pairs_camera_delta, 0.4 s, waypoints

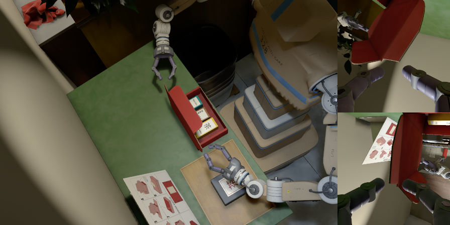R -16 -160 1668, 7 97 -23, 100 -8 -4, 24, tips 0 -21 146, 0 20 147. L 164 160 1504, -71 -53 46, -41 84 34, 24, tips 0 20 146, 0 -21 147. Base. Camera 2549, -14 -33 -93

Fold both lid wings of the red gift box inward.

R: position x=+0 y=+0 z=+0 grip=+1 thumb thumb_x=+0 thumb_y=+0 thumb_z=+0 index index_x=+0 index_y=+0 index_z=+0 | L: position x=+2 y=+25 z=+7 rotation rx=-19.6 ry=-13.9 rz=+14.8 grip=+1 thumb thumb_x=+0 thumb_y=+0 thumb_z=+0 index index_x=+0 index_y=+0 index_z=+0
